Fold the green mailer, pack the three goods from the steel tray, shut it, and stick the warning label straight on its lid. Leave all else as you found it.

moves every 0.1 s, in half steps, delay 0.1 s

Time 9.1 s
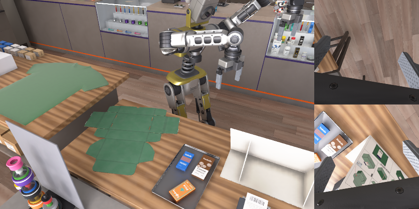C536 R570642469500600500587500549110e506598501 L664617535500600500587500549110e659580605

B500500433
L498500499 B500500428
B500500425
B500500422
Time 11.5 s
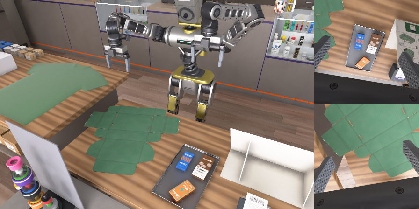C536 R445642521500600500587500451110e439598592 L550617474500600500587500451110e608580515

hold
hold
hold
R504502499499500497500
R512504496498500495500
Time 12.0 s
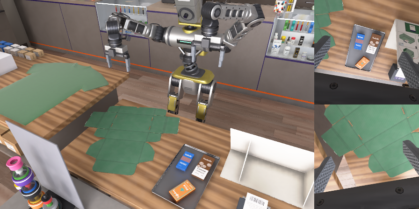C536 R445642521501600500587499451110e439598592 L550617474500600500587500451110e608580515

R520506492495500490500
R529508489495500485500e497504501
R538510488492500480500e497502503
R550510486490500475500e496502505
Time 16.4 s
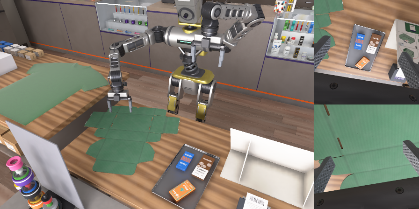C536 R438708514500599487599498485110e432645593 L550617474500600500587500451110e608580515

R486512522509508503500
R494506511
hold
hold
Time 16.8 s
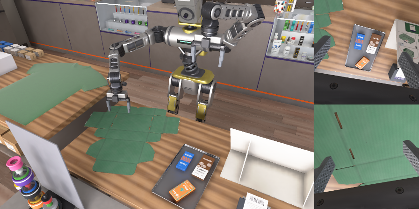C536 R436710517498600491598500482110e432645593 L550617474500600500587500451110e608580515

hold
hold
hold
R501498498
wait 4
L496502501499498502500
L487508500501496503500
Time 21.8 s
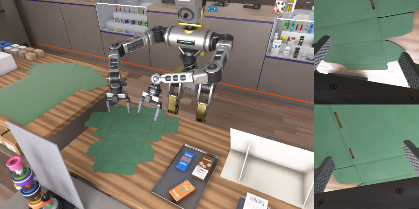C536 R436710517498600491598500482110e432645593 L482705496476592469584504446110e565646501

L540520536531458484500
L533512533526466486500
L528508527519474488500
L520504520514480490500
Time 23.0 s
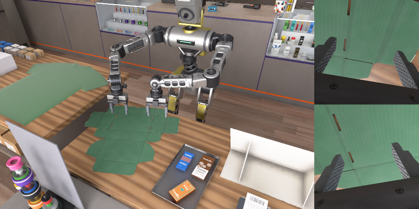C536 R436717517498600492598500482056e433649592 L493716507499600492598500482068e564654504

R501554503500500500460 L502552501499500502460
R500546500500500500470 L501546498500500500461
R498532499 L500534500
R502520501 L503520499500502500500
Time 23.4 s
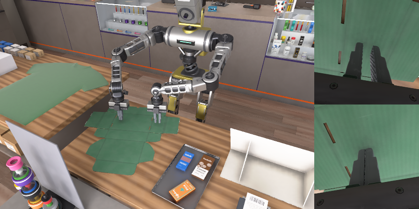C536 R436727517498600492598500482000e435653591 L493727506499600492598500482000e564659506

R516508502500504500500 L515508495499504502500
R533504501500508500500 L530502487500508500500e529492483
R548504502500510500500 L543502481500510500500
R556504505500512500500 L550502480500512500500
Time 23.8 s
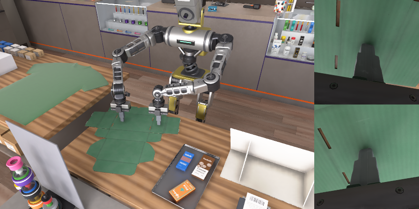C536 R441729518498600492598501478000e435654591 L497729505498600492597500478000e570658503

R563504508501514498500 L555502477500514500500
R566504505501514498500 L557502476501514498500
R570504506501514498500e508504488 L558504474501514498500
R573504505500516500500e510504484 L558504474500516500500
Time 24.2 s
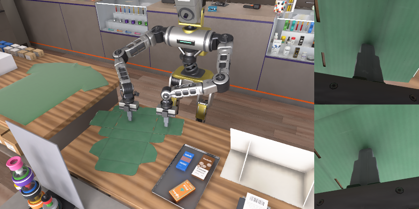C536 R454729519497600492595500468000e437655590 L509729500497600492595500468000e582657499

R571504504500516500500 L560502475500516500500
R569504503501516498500 L557504476501516498500
R564504504501514498500 L550504478499514497500e547486493
R558504504501512498500 L548504479498512499500
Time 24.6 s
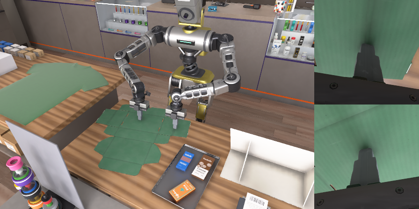C536 R469729520496600492590501457000e440657586 L521729495496600492590501457000e594655497

R550504503500510500500 L541504481500510500500
R544504503500508500500 L533504484501508498500
R525504501501506498500 L520504492501506498500
L508504496
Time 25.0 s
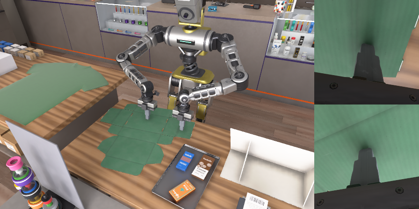C536 R479729521495600493587501451000e442659583 L529729492495600492587500451000e601653497

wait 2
R498506499
R501506498 L501506498
R510508497500502500500 L509506493500502500500
R522508497500506500500 L517506487500506500500
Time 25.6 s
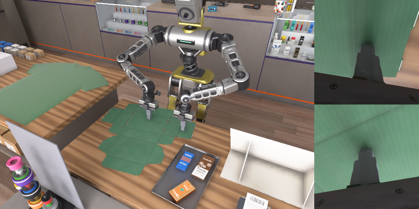C536 R480729521495600493586500450000e443659582 L529729492495600493586501450000e601653497

R535508498500508500500 L526508480500508500500
R542508496500510500500 L530508477499510497500
R544508495501510498500 L532508475499510497500
R546508495501510498500 L533508474500510500500
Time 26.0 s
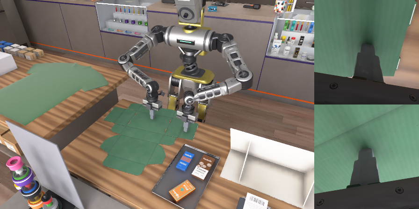C536 R487729520494600493583501444000e447661579 L534729488495600493583500444000e606652497

R546508495500512500500 L533508474500510500500
R544508497500512500500e523506478 L532508475499510497500
R539508497500508500500 L526508480499510497500
R531508496500506500500 L521508482500508500500
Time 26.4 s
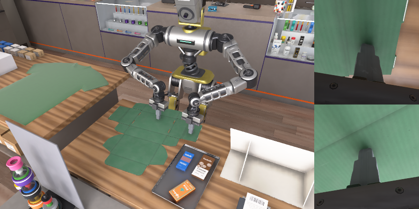C536 R496729519494600494578501437000e451662574 L541729483494600493578500438000e612651497

R518508498501504498500 L513508488500504500500
R507500498 L506500494
R503462499 L503460497e504476495
R494418500498500499540 L501422498496502501500e513460494
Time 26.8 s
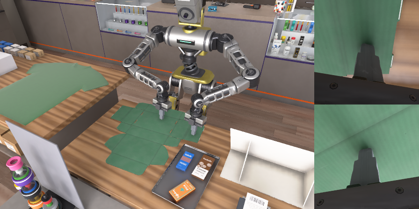C536 R499728519494600495576501436000e452662573 L543728482495600494576500435000e614649497

R459410513494496498540 L502440501483518507500e527470501
R424428528493490495540 L505488504469536510500
R407438535491488495540 L507510505462544510500
R405440538491488495537 L506508508460546511500
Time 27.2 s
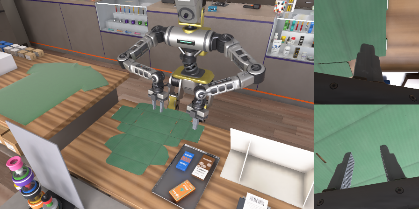C536 R488711523497599490579496439057e439653584 L544719482487597479564492423000e621645499

R407442539491488495500 L502504513459546513500
R408442537491488495500 L500500519459544513500
R409442535493488495500 L496496524460544511500
R414446533493488495500e472462583 L494492530460544511500
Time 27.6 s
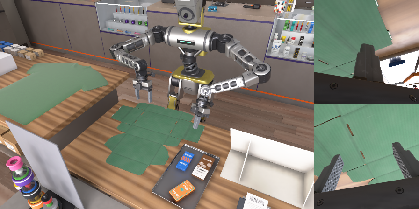C536 R468697531503598483584488447080e428646605 L545720485468585459537471412000e630647503

R448466522495492496500 L493488536459544513500
R483488507 L493486542459546513540
L495486549462546512540
L493484555462544512540e532506524
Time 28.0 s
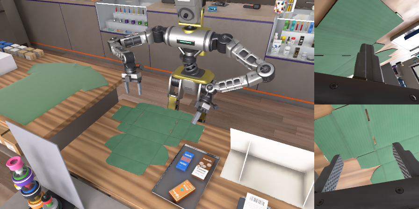C536 R459691535506598480586485452080e426642612 L543717494445568450510447416018e639650509

L493482566459544513538e528506523
L497482573459546513500
L501482581459546513500
L501484585459544513500
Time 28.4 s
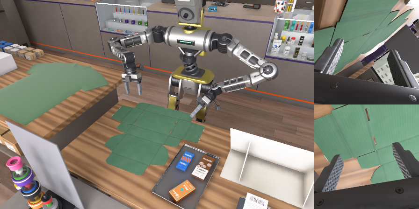C536 R459691535506598480586485452080e426642611 L542713508424547455491424435072e645652515

L504486591459544513500
L505496591462544512500
L501538568474530508500e485534501
L495574538488514504500e461554490
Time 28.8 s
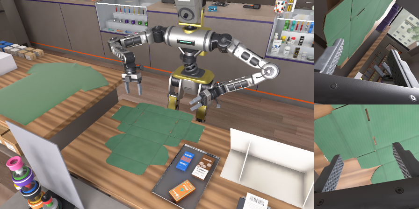C536 R459691535506598480586485452080e426642611 L544712528409530471481409464072e646656518

L494556517497506503500
L498520506
hold
L500500500
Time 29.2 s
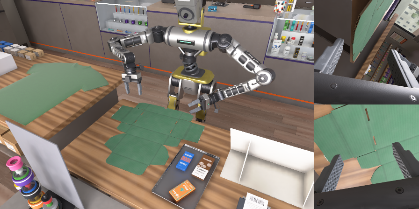C536 R459691535506598480586485452080e426642611 L543722531407527474482407467072e642661517

R496502499501500498500 L494500498500500500504
R483510483494502487500 L469504497
R467518467487506476500 L439508497501502503500
R461524461483506471500 L425508496502504505500
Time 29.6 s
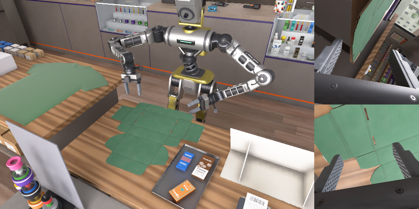C536 R457693532512597477585478451080e426644613 L538722531407527474482407467076e637665516

R460522458484506469500 L425508494
R460522458484506469500 L439508493501502503500e449526484
R462520459483506471500 L451510493
R461522461483506471500 L472506494
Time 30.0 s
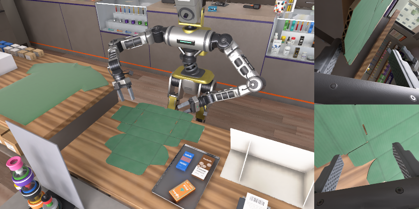C536 R448698523532588465574454452080e427649614 L523724529406524476484407467076e626671513

R462522459483506471500 L492502499501500498460
R463524461483506471500 L500500500500500500460
R468526465482506472500 L500500500500500500460
R476532472487504478500 L500500500500500500460
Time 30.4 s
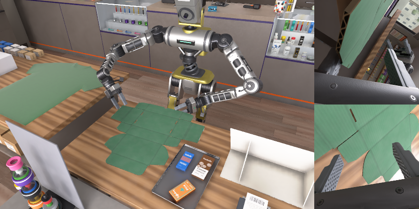C536 R440703515549574453559433456080e430656610 L521725529406525476484407466036e625672512

R482536479491504484500 L503496499497500501464
R487542483493504489500 L514476497479504512500
R492544487494502492500 L527458497461508520500
R496544488496502492500 L530448494453508524500
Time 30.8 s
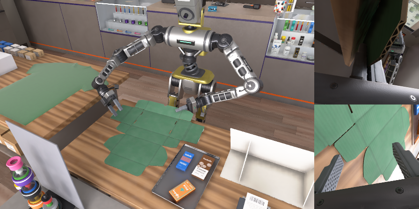C536 R436711510556564447549423460080e434663603 L523721529404517476488403477003e628671513

R495542490496502492500 L527448495455506524500
R496528494 L518468498472504518500
hold
R500500500500500500500
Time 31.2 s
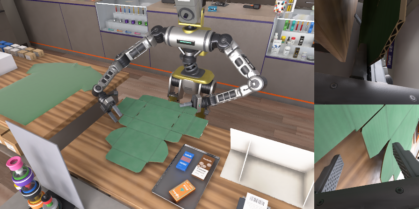C536 R435718508558560445546420461080e437666599 L528713528402498479502400503003e631669514

hold
hold
R519498488496500492500 L504498506
R540498478491500484500 L507498511497498501500
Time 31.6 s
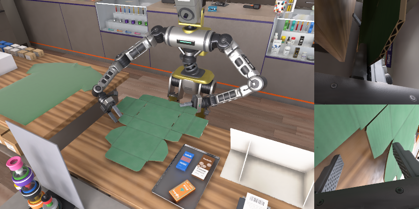C536 R435718508559559445545420461080e438666599 L528713528402498478502400502003e632669514

R548498473490500481500e515514486
R542498477491500484500 L501498503
R525498483493500491500
hold
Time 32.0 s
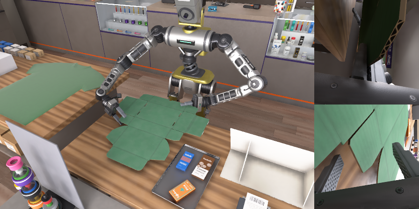C536 R445718503566548442535412467080e441669596 L529713529403498477502400503003e632669515

R500500500
hold
R500500500500500500460
R500500500500500500460
R500500500500500500460
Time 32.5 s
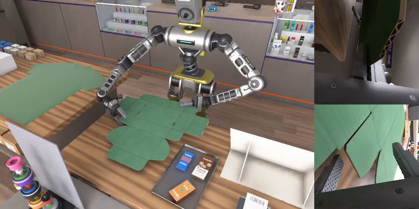C536 R445718503566547441534412468053e441670596 L529713529403498477502400503003e632669515

R500500500500500500460
hold
hold
hold
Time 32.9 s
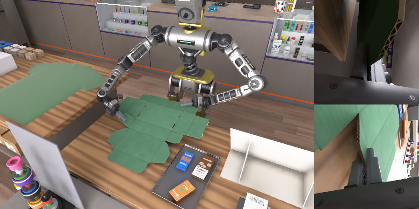C536 R446718502566547441534411468002e441670596 L529713529403498478501400503003e632669514

hold
R502498507488486510500 L502510501507500498500
R507496511475472523500 L502522501515500495500e495500496
R510498519470462530500 L500528500518500492500e493500495
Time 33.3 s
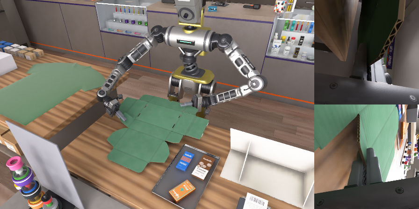C536 R446717503567546441542412478003e441670596 L529715530403502478498400497003e631669514

R512500521473460533500 L501528498518500492500e497498497
R513502522475460535500 L501528496519500490500e499498497
R515506522476462538500 L499528496519498490500e497498497
R517512525475460535500 L498528493519498488500
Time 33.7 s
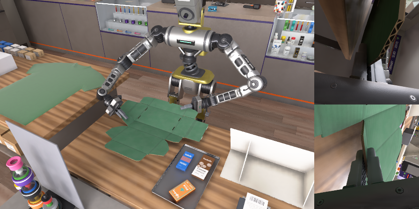C536 R448717507568552448564424507005e439669599 L529721530403512479491402484003e631669514

R514514526470456530500 L498526493519498490500
R510512525469450527500 L498518493511498493500
R507508522468446531500
R502508518468446537500
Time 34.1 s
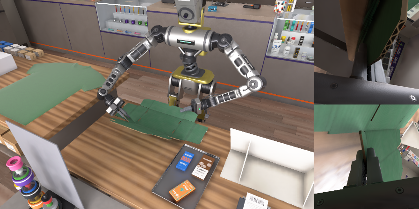C536 R450719511572554457569443544003e440670597 L528725529404518480487404476003e630669513

R501508515470448542500
R500510513472452549500
R499508510468456552500
R497506508462460546500e482490532
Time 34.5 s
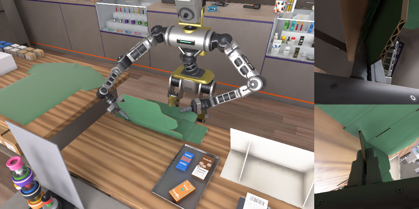C536 R450721514566568467561478577003e439668598 L528725529404517480488404476003e630669513

R500504506455464537500e484498539 L500502500501500496500
R501502504452468534500
R503500503453468536500 L500500500501500496500
R503498503456468539500
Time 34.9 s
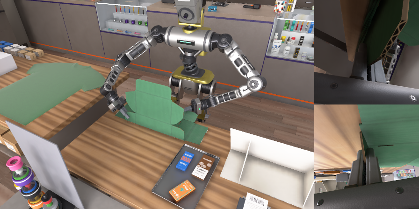C536 R450721515557570457539522589002e436669607 L528725529404518480487404475003e630669513

R505498504457470542500 L500502500
R505500504459472543500
R507500505460474545500
R507498505462476548500e491492542
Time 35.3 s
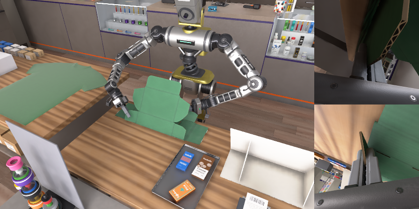C536 R451721516546570446508558581002e435670616 L529725529404518480487404475003e630669513

R509498505463478550500e491488542
R511500506464482553500
R511502506465486551500
R511504506478490532500
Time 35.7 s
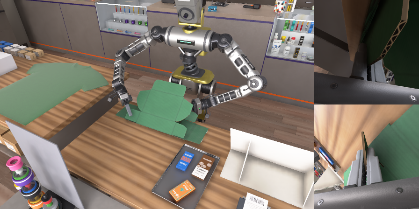C536 R452719517529568432473574562005e434667625 L529725529404520480485404475003e631668513

R508508503494496511500
R501512496515506482500
R496510494530514458500
R494504494537518450500
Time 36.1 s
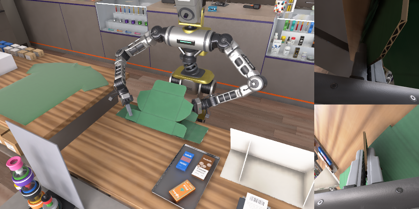C536 R452720517534570437485570570003e434668622 L529725529404520480485404476003e631669513

R494502494538520448500
R496500494540524448500
R498500495543526452500
R498500495544528454500
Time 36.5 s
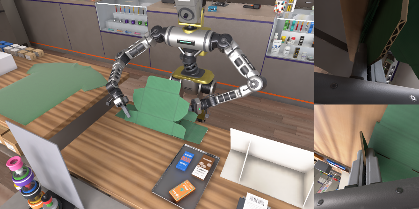C536 R450721516550572452522544587002e435669612 L528725529404519480486404476003e630669513

R498500495545532457500
R499498497546534459500
R499496497546534466500e503488463 L500500500504500499500
R504496501532542475500 L498496499513500494500
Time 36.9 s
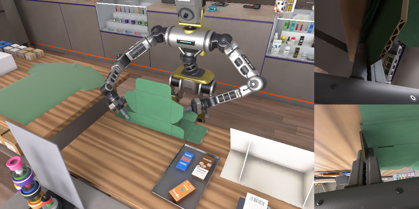C536 R450722515559572464551501586002e437667603 L528725529404520480486404475003e631669513

R508496507517550487500 L499492497521500488500
R510496512511554493500 L498492499524500485500
R512494508510554495500 L497492497524500485500
R514492507512554496500 L498494495524500485500
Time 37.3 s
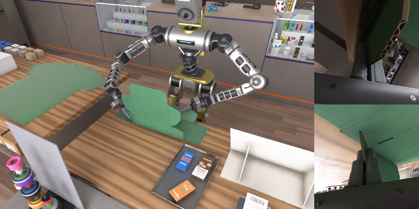C536 R452721517545575452580489559002e434666614 L528723528406530484478411461003e633664512

R515490505514554497500 L497494497525500483500
R516490504514554497500 L498494495525500483500
R516492502516554497500 L498494495525500483500e494468481
R517494500517552500500 L498494495524500485500
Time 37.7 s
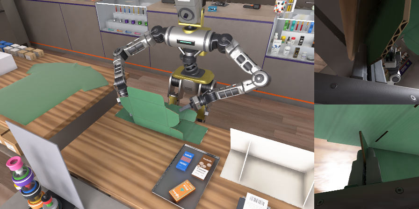C536 R456720518524581447597485521002e432663618 L527721527410542490469422446003e633659509

R516494497516552502500 L496494492524500485500
R517494495516554504500 L496496492525502483500
R515492493518554504500 L496496492524500485500
R514492490519552507500 L499498497514500490500
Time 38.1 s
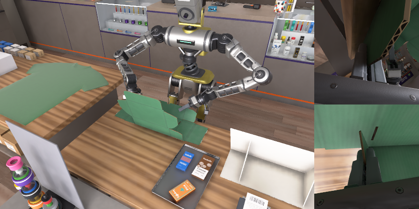C536 R459719517500589454597490480002e434666610 L526719525414551498463435433003e631652505

R515494488520548509510
R509496493512532507500
R504500499
hold
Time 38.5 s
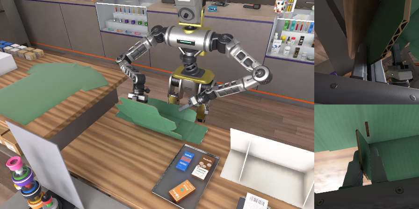C536 R461718515485592464590497457012e438668600 L526719525415552499462437432003e630651505

R504504499498500499511
R523506495497506503500e507504486
R544510490497512508514
R554514481499518508500
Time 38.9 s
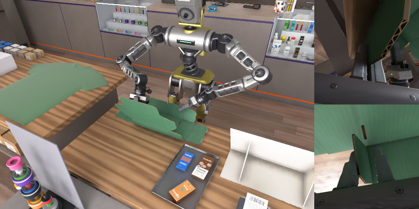C536 R466719515481591463588499453037e440669597 L526719525415553499462437432003e630652505

R552518474502520507500
R541522470502514505500
R529524468503508503500
R514524467
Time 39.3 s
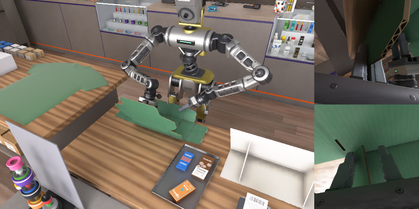C536 R475723508474591467582503443038e449674587 L526719525415553499462437432003e630651505

R507518464
R499514468
R496512475
R496508488
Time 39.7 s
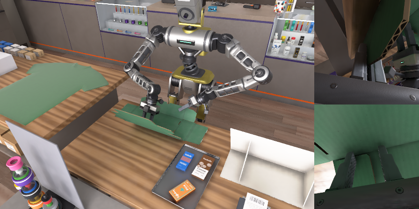C536 R475727502473591468582504443037e453674582 L526719525415552499462437432003e630652505

R499502496
hold
hold
hold
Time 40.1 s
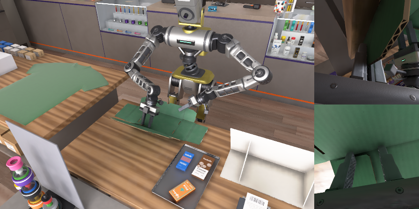C536 R475727501473591467582504443037e454674582 L526719525415552499462437433003e630652505

hold
L500504500e504508506
Le517520517
Le520522520
Le518522521
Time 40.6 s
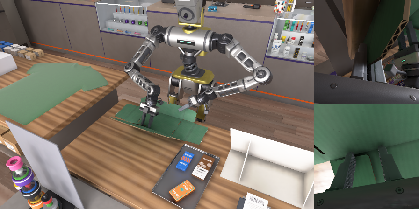C536 R475727501474591467582503443037e454674582 L526719525415553499462437432003e634655508

Le518522521
Le516522521
Le514520520
Le513522522
